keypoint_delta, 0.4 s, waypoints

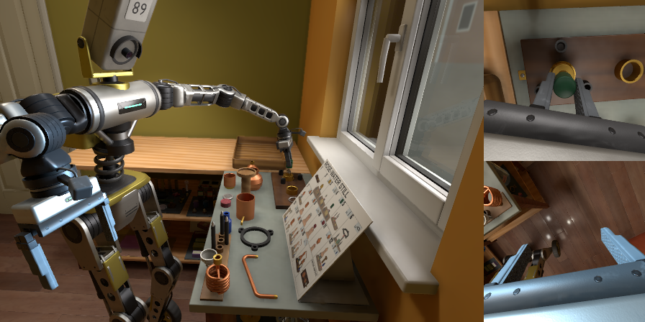R -261 316 368, 19 98 -7, -34 0 -94, 110. L 241 472 1221, 24 97 -8, -31 0 -95, 30. Base. Camera 579, 1 36 93, 100 -2 0

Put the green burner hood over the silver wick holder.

R500500500 L499504499504499508498500489 B500500500
